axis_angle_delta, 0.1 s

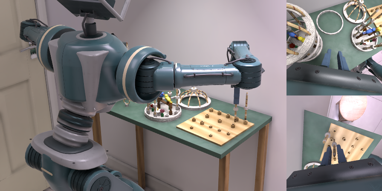R 500 -283 108, 0 0 -100, -86 -50 0, 18. L 384 210 110, 43 -34 -84, -62 -79 0, 21. Base. Camera -906 -1119 864, 66 63 -41, 68 -73 -4

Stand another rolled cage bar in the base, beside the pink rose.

right position: 0.0 0.0 0.0; gripper: 0.8
base: 0.0 0.0 0.0
